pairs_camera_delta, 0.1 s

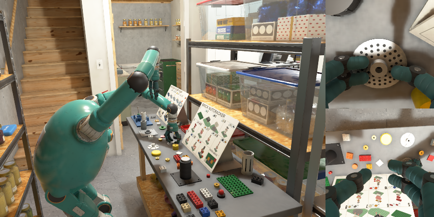R -43 -67 1390, 3 96 28, -29 -25 92, 22, tips 0 -20 145, 12 19 146, -12 19 146. L 68 228 1664, 4 96 28, 67 19 -72, 27, tips 0 23 129, 12 -21 130, -12 -21 131. Base. Camera 683, -3 -96 -27

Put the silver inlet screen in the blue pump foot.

R: grip=+1 thumb thumb_x=+0 thumb_y=+0 thumb_z=+0 index index_x=+0 index_y=+0 index_z=+0 middle middle_x=+0 middle_y=+0 middle_z=+0 | L: position x=+0 y=+2 z=+1 grip=-1 thumb thumb_x=+0 thumb_y=+0 thumb_z=+0 index index_x=+0 index_y=+0 index_z=+0 middle middle_x=+0 middle_y=+0 middle_z=+0 | base forward=+0 left=+0 turn_left=+0.0
